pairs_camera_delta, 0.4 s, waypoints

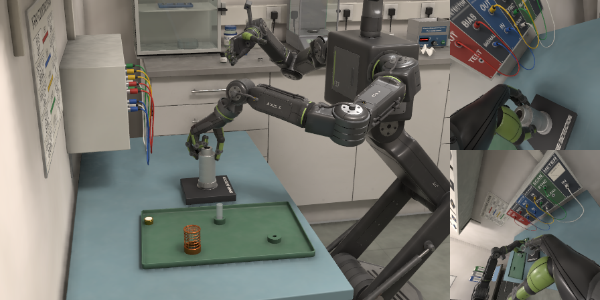R 73 -336 1930, 30 40 -87, -92 36 -16, 96, tips 15 -12 123, 21 106 124, 4 106 125, -13 107 122, -28 104 102. L -51 14 1653, 0 94 34, 94 12 -32, 38, tips 16 -19 124, 24 -71 125, 5 -73 125, -10 -40 60, -21 -40 54. Base. Camera 1519, 0 -93 -36

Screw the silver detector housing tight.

R: position x=+0 y=+0 z=+0 rotation rx=+0.0 ry=+0.0 rz=+0.1 | L: position x=+1 y=+1 z=-2 rotation rx=+0.3 ry=+39.3 rz=+14.4 grip=-15 thumb thumb_x=+0 thumb_y=-31 thumb_z=-9 index index_x=-2 index_y=+17 index_z=-5 middle middle_x=+0 middle_y=+16 middle_z=-5 ring ring_x=+0 ring_y=-1 ring_z=-3 little little_x=+0 little_y=-1 little_z=-2 | base forward=+0 left=+0 turn_left=+0.0
